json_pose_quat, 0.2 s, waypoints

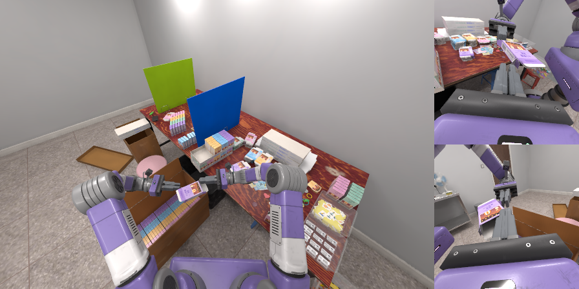R 447 87 250, -13 99 -1, 99 13 1, 0. L 420 212 230, 4 -98 -18, -100 -4 -1, 6. Camera 51 2 894, 72 2 -70, 3 -100 0
{"right": {"position": [0.447, 0.087, 0.250], "rotation": [0.526, -0.466, -0.535, -0.468], "gripper": 0.000}, "left": {"position": [0.420, 0.212, 0.230], "rotation": [0.440, 0.552, -0.534, 0.466], "gripper": 0.006}}

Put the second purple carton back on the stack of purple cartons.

{"right": {"rotation": [0.527, -0.465, -0.536, -0.468]}, "left": {"position": [0.421, 0.210, 0.230], "rotation": [0.476, 0.503, -0.582, 0.426], "gripper": 0.008}}
